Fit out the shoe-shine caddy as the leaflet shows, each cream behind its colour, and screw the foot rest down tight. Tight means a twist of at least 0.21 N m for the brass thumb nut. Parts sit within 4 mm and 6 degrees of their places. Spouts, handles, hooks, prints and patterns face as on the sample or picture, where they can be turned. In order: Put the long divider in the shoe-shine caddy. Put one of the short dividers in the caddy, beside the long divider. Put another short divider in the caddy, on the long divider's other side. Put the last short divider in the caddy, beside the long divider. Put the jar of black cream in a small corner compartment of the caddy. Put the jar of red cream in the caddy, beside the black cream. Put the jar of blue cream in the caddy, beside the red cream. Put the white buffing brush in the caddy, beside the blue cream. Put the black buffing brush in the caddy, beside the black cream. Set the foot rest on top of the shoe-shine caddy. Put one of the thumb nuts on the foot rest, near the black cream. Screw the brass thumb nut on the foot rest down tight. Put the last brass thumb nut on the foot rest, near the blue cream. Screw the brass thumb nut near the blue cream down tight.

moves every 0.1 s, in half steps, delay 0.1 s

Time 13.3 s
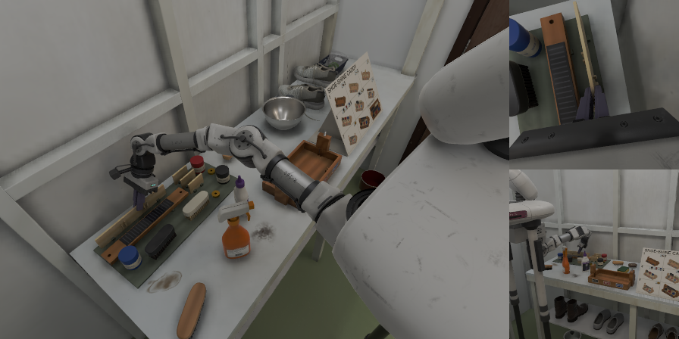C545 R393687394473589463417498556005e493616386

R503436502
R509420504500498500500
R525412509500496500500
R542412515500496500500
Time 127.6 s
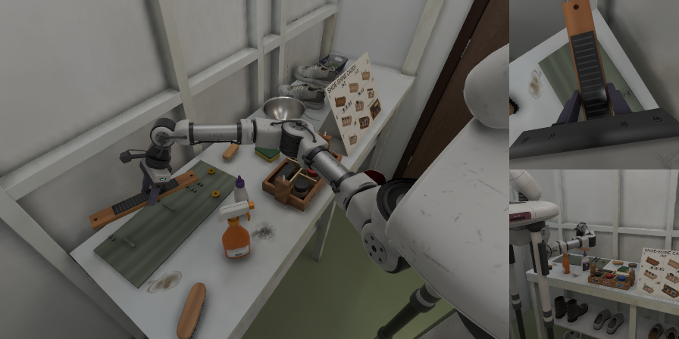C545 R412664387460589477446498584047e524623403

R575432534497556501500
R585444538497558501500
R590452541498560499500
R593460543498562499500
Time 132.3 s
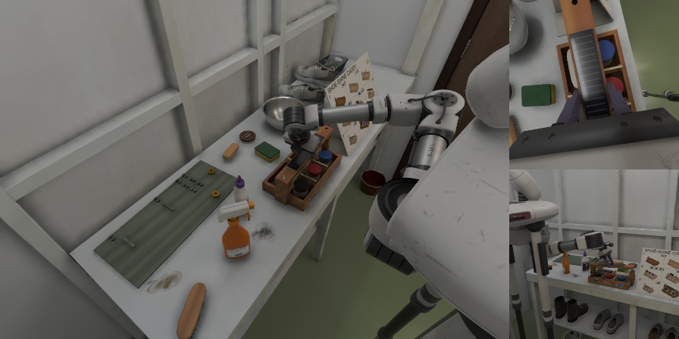C545 R540669439529588538580499440047e610601397

hold
hold
hold
R499492497495500504500
R498484496491498506500
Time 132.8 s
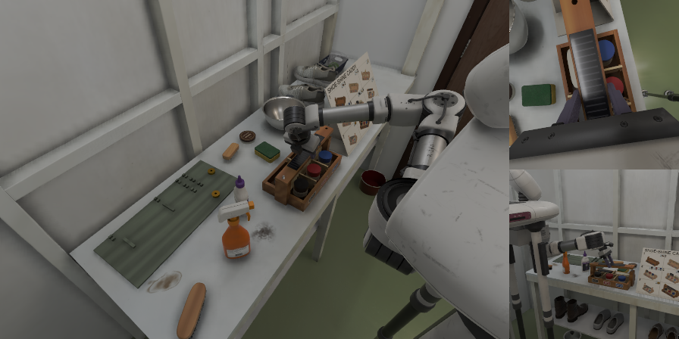C545 R540669439529588538580500440047e611601397

R496482495488498507500
R496482495491498506500
hold
hold
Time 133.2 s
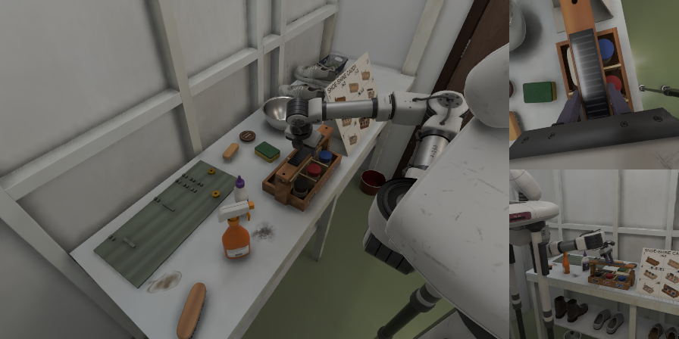C545 R540666439525591532580499441047e613601396

hold
hold
R500498500
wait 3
R502500501
R502502504501502498500
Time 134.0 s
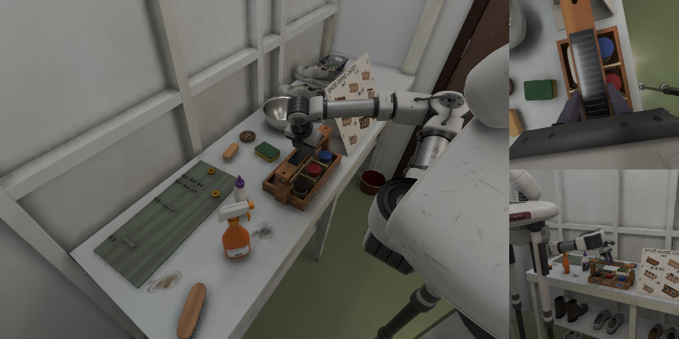C545 R539665438524592531581499441047e613601396

R504504505
R501504503
R500502500
R501502498
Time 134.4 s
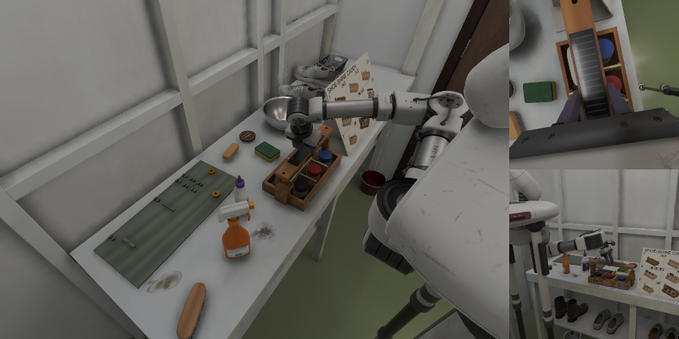C545 R540666439524592532580499440047e613601396

hold
R498502499
R497502501
R500502500497500501500
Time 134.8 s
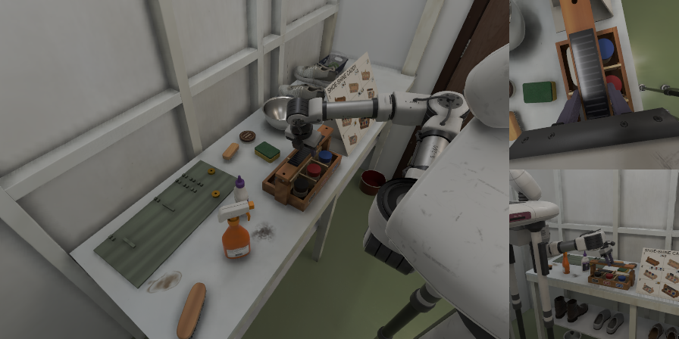C545 R540666439525591532580499440047e613601396

R500506500
R501510498
R500512500
R500512500
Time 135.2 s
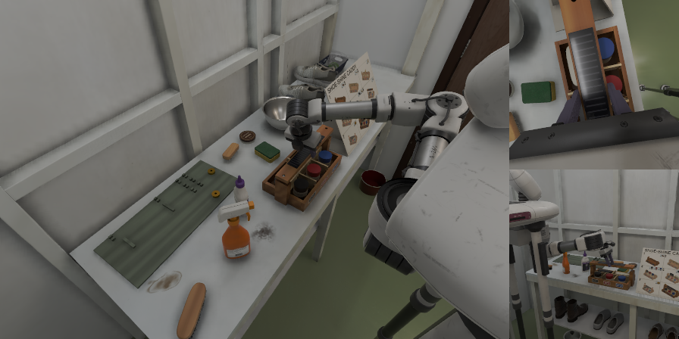C545 R540668439525591532580499441047e612602396

R498512499
R498512499
R500500500500500500500
hold
